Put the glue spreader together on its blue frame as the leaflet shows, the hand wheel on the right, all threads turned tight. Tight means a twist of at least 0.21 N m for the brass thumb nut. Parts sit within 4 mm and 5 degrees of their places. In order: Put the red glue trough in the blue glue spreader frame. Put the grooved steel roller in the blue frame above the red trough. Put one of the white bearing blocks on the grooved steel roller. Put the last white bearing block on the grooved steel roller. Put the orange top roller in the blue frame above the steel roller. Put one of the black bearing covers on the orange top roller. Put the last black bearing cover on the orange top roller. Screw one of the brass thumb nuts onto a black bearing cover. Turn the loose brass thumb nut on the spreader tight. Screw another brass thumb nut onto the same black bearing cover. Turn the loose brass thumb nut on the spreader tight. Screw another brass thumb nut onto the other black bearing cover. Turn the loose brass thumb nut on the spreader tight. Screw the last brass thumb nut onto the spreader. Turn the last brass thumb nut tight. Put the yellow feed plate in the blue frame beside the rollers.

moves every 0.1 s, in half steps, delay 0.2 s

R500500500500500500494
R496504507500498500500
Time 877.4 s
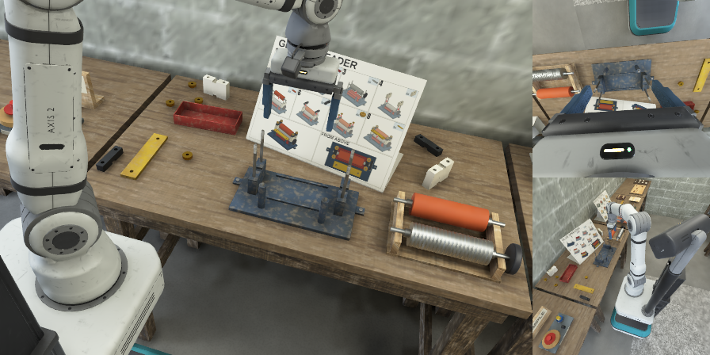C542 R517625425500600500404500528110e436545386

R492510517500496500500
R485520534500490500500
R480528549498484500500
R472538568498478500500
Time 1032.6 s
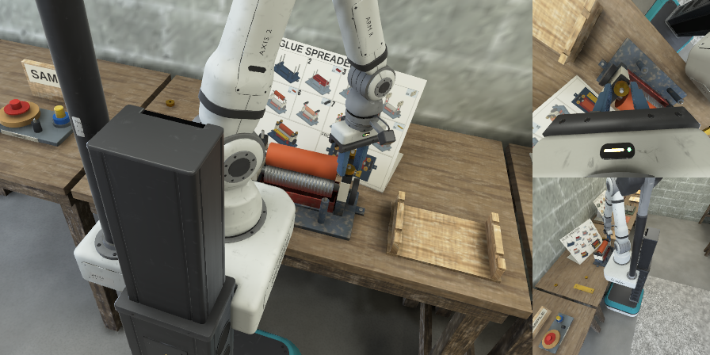C542 R551667439500600500417500444034e508528417

R500500500500388500482
R500500500500426500500
R500500500500468500500
hold
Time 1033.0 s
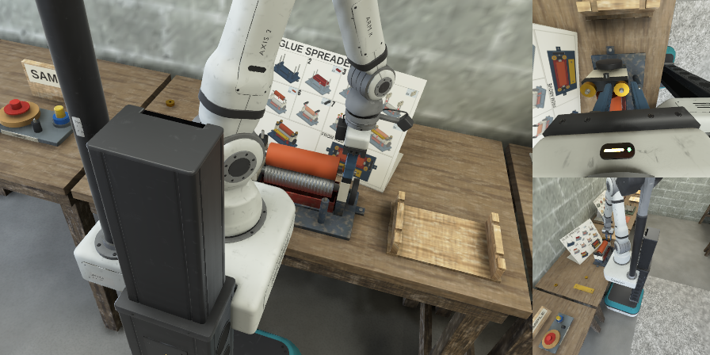C542 R551667439500600500485499401034e508528416

hold
hold
hold
R500500500500548500500
R500500500500596500500
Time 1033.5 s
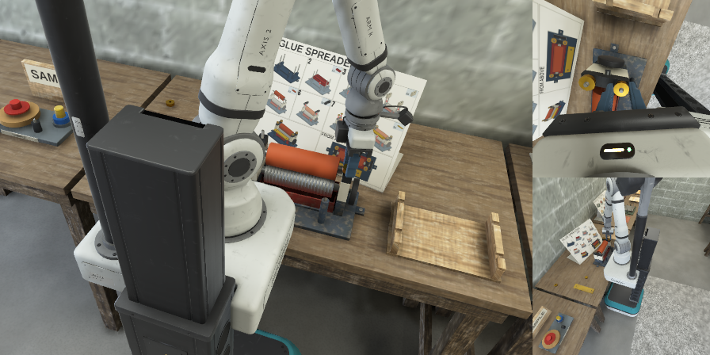C542 R551666439500600499499499400027e508528416

R500500500500618500500
R500500500500618500500
R500500500500620500500
R500500500500620500500
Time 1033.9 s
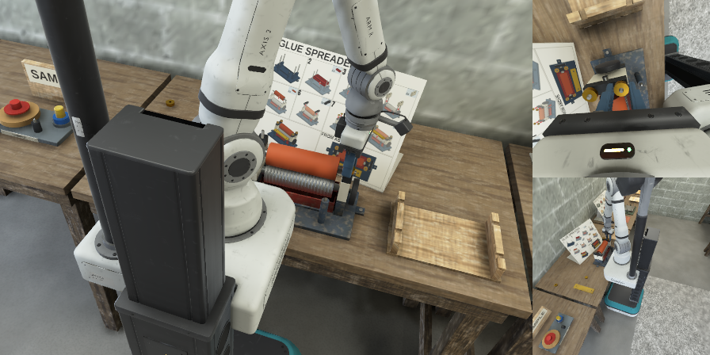C542 R551666439500600500449499414027e508528416

R502500500500620500500
R502500500500620500500
R502500502500620500500
R502500500500620500500
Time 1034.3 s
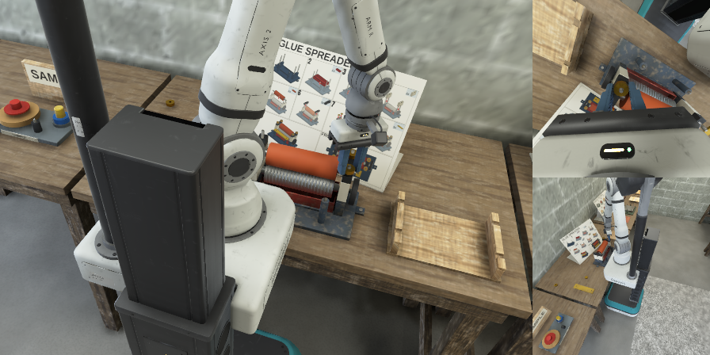C542 R551667439499600500402499481027e508528416

R502500500500620500500
R502500500498620500500
R502500500498620500500
R502500500500620498500
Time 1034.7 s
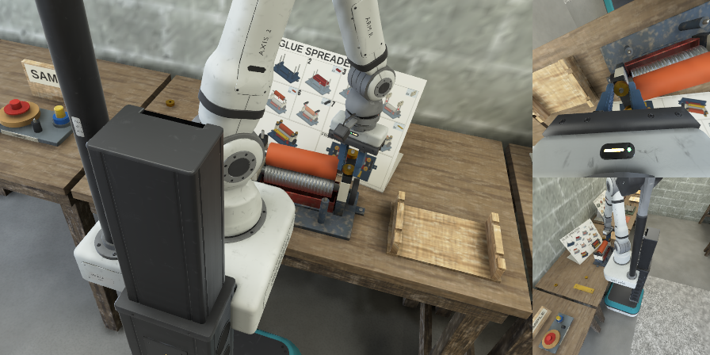C542 R550667439499600500421500561027e508528416

R502500500500620498500
R502500500500620498500
R502500500500620500500
R502500500500620500500
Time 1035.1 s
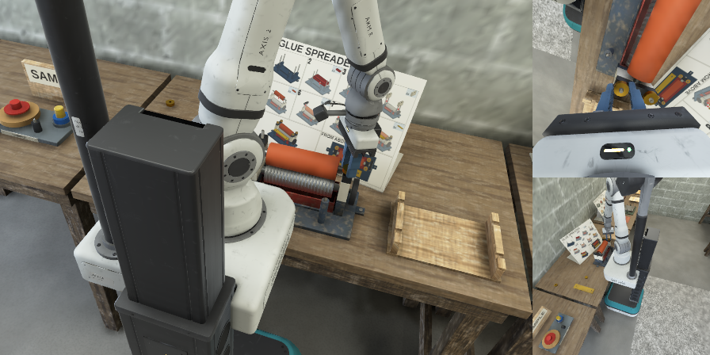C542 R550667439500600500494500600027e508528416

R502500500500620500500
R502500500500620500500
R502500500498620500500
R502500500498620500500
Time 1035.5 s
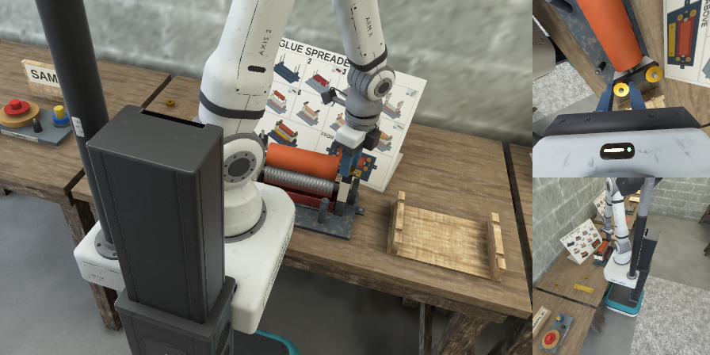C542 R550667439500600500571500571027e508528416

R502500500500620500500
R502500500500620500500
R502500500500620500500
R502500500500612498510
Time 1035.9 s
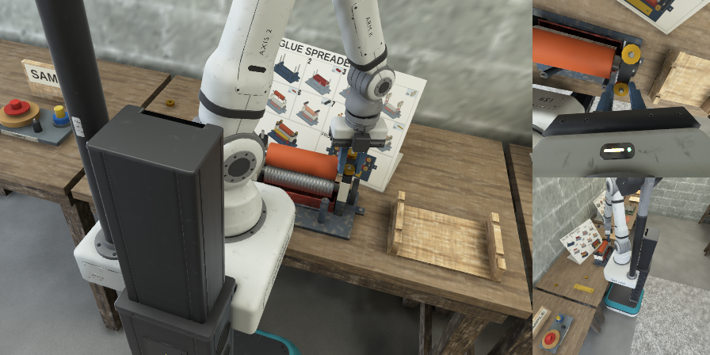C542 R551667439500600499600500494027e508528417

R500500500500574498507
R500500500500524500500
R500500500500458500500
R500500500500408500500
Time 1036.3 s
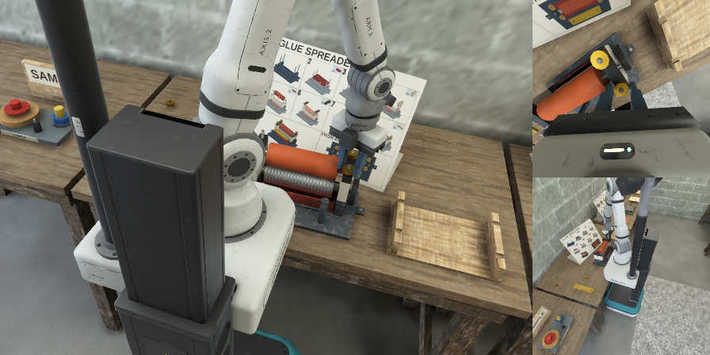C542 R551667440500600500570500429034e508528417

R500500500500382500500
R500500500500376500500
R500500500500376500500
R500500498500376500500
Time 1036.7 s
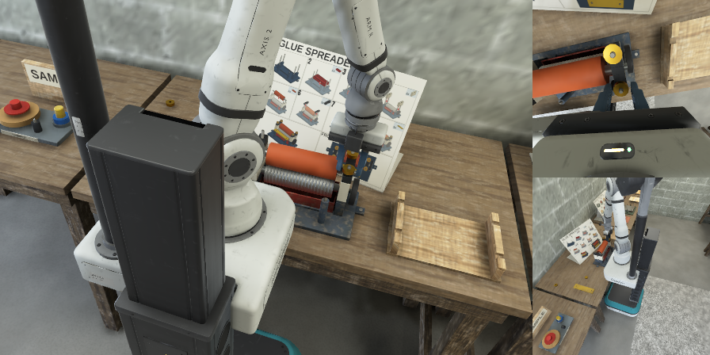C542 R551667440500600500596500472034e508528417

R500500500500376500500
R500500500500376500500
R500500500500376500500
R498500500500376500500
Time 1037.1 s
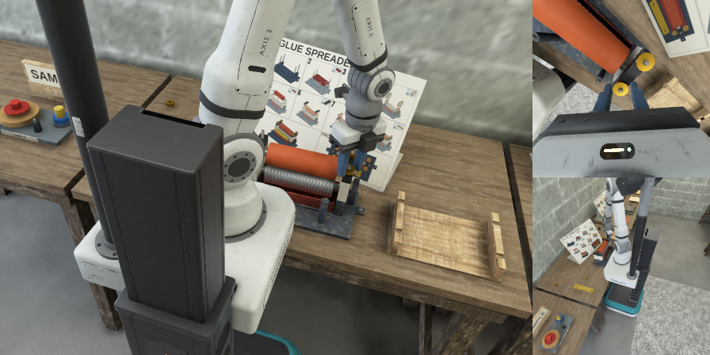C542 R551667439500600500583500556034e508528417

R500500500498376500500
R500500500498376500500
R500500500500376502500
R500500500500376502500
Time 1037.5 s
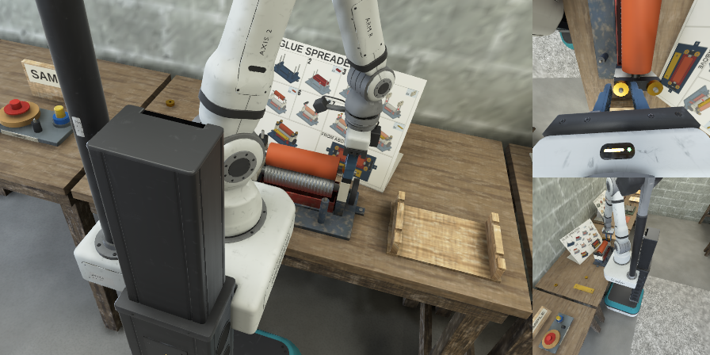C542 R551667439500600500510500600034e508528417

R500498500500376500500
R500498500500376500500
R500500500500378500500
R500500500500384500483
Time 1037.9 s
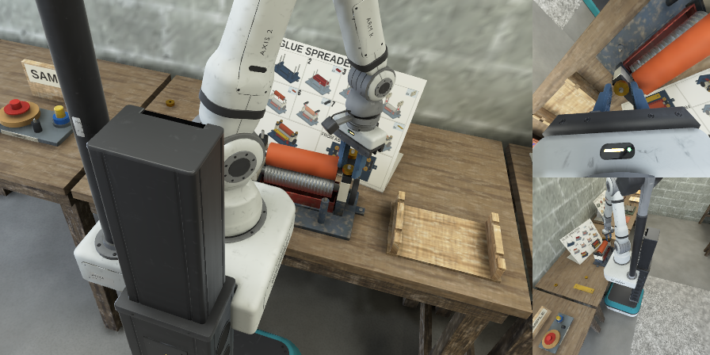C542 R551667440500600500430500571034e508529417

R500500500500424500500
R500500500500468500500
hold
hold
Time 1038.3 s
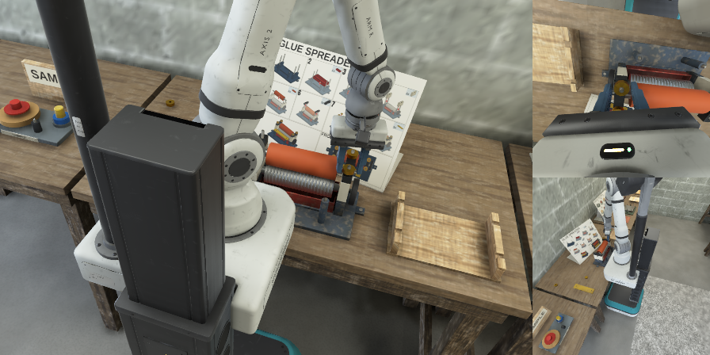C542 R551667440500600500400500504034e508528417

hold
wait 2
R502500500500540500500
R502500500500582500500
R502500500500604498500
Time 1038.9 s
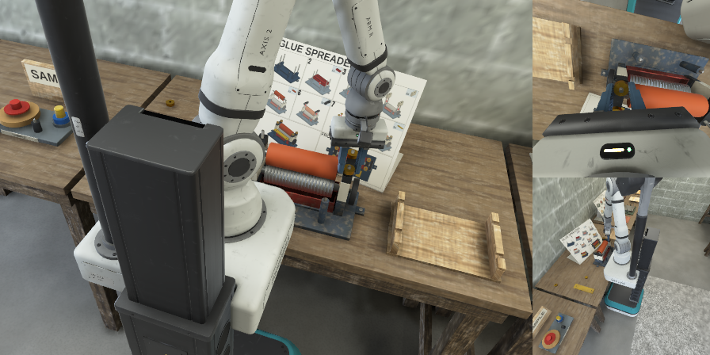C542 R551667439499600500400499502026e508529417

R502500500500606498500
R500500500500604500500
R500500500500604500500
R500500500500604500500
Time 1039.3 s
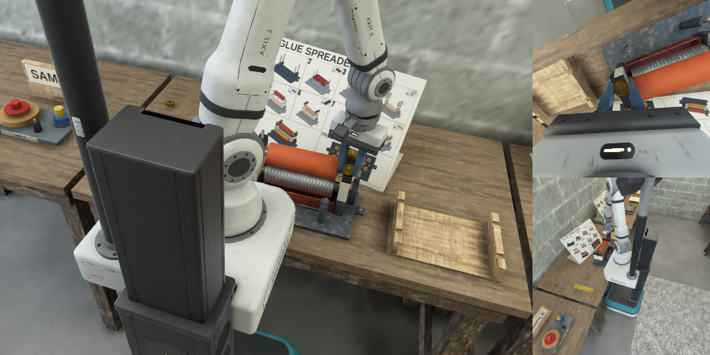C542 R551667439499600500427500568025e509529417

R500500500500606500500
R500500500498604500500
R500500500498602500500
R500500500500584500500
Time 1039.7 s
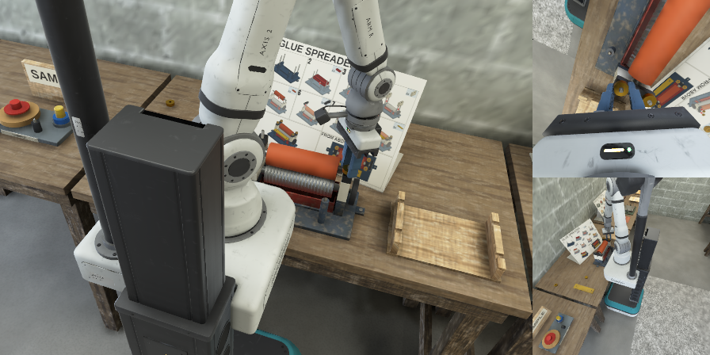C542 R551667439500600500483500598025e509529417

R500500500500566500500
R500500500500556500500
R500500500500554500500
R500500500500552500500
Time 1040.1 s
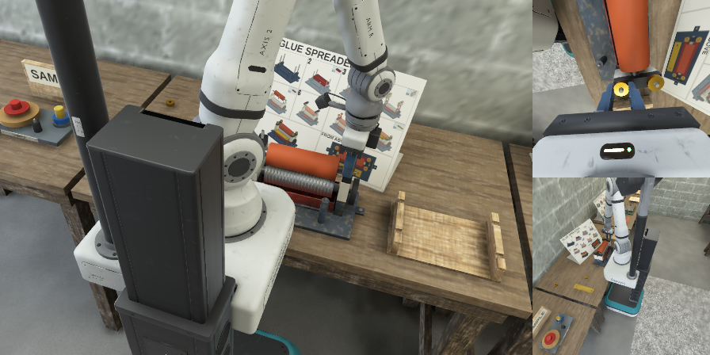C542 R551667439500600500542500591025e509529417

R500500500500552500500
R500500500500554500500
R500500500500554500500
R502500502500554500500
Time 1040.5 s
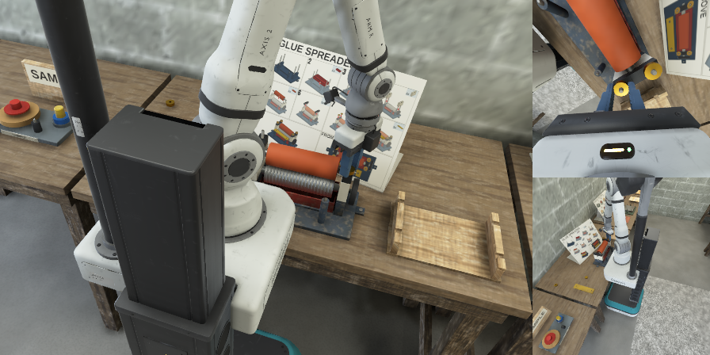C542 R551667439500600500572500569025e509529417

R502500502500554500500
R502500502500552500500
R502500502500552500500
R502500502500554500500
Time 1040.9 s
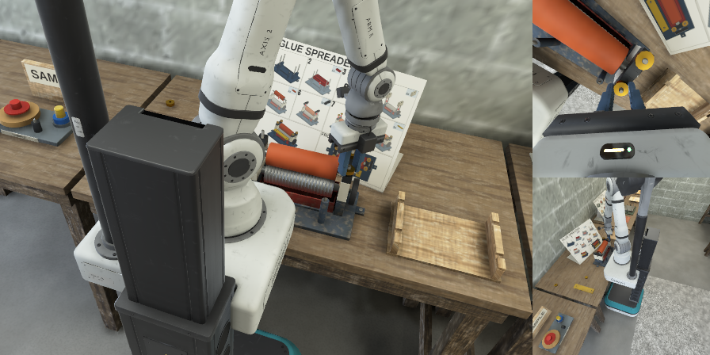C542 R551667439500600500595500533025e509529417

R502500500500554500500
R500500500500494500500
hold
hold
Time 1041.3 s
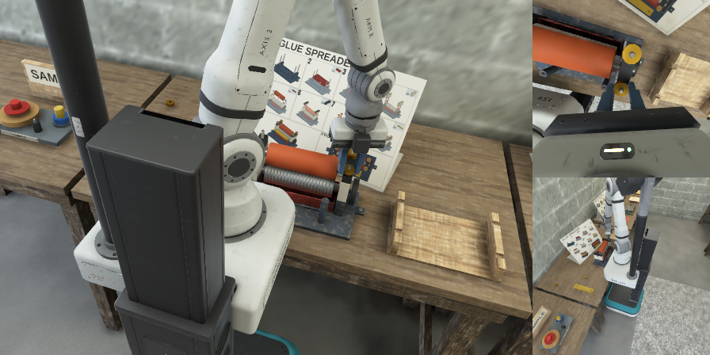C542 R551667439499600500600501500025e509529417

hold
hold
R500500500500496500510
R500500500500498500509
hold
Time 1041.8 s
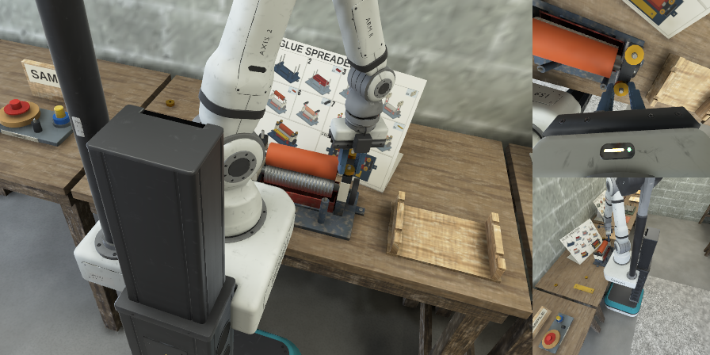C542 R551667439500600500599501512025e509529417

hold
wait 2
R500484500
R500468500
R500448500
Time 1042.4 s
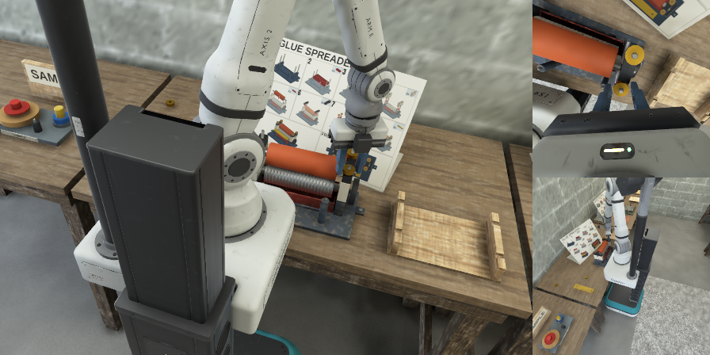C542 R551667439499600500599501513034e508528416

R500438500
R500442500
R500458500
R502478500
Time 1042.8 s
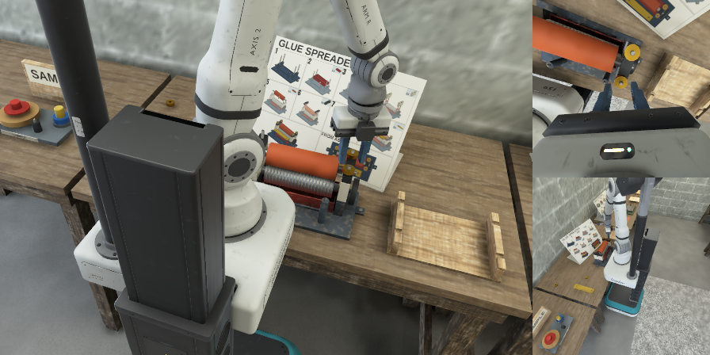C542 R551658439500600500599500513034e500526412

R502492500
hold
hold
B499500496
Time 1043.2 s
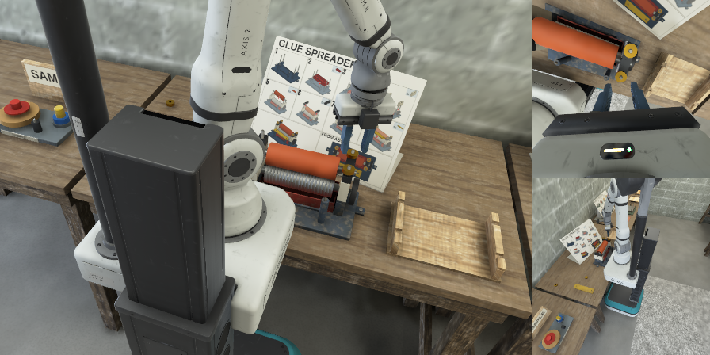C542 R551652439500600500599500513034e495525409

B496500484
B491500466
B487500446
R500500498 B484501427
R500500498 B482501412
